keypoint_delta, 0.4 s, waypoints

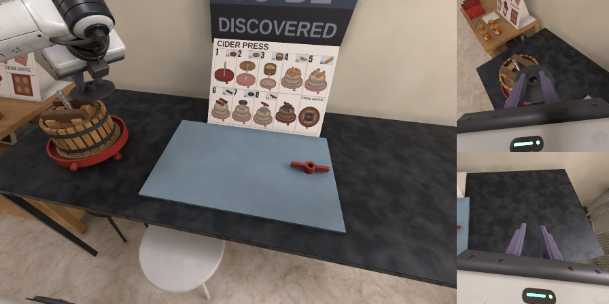R 543 295 201, 33 74 58, 87 0 -49, 34. L -350 237 474, -55 67 49, 67 0 74, 32. Base. Head 12 46. Camera 494, 0 72 70, 100 0 0

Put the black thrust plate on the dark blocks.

R500500500 L397500517491498492505498506 B500500500 E499500
